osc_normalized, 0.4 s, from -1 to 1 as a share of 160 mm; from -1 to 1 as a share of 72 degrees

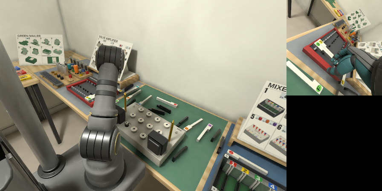R 385 414 115, 0 -8 -100, 2 100 -8, 21, tips 13 23 105, 18 56 106, 4 56 105. Base. Camera -90 -268 610, 66 51 -56, 64 -77 5

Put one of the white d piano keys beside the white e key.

[0.251, -0.752, -0.003, 0.020, -0.002, -0.044, 0.47, 0.000, 0.000, 0.000, 0.000, 0.000, 0.000, 0.000, 0.000, 0.000, 0.000, 0.000, 0.000]
